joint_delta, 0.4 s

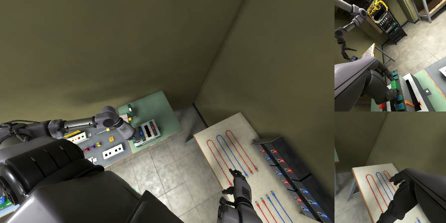R joints -38 22 142 6 -65 18, 283 -312 1120, 0 0 -100, 100 0 0, 96, tips 15 -12 123, 26 105 124, 5 106 125, -16 106 122, -40 102 103. L joints -47 60 132 77 -58 -92, 174 304 1053, 15 -4 -99, 34 94 1, 9, tips 14 -29 124, 22 -62 125, 5 -45 63, -12 -43 56, -28 -40 51. Torso joints 722. Base. Camera 206 32 1809, 30 21 -93, 57 -82 0

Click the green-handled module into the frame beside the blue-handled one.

L476518495503536494491t503490498i499510497m500501501r500500500l500500500 B500500500
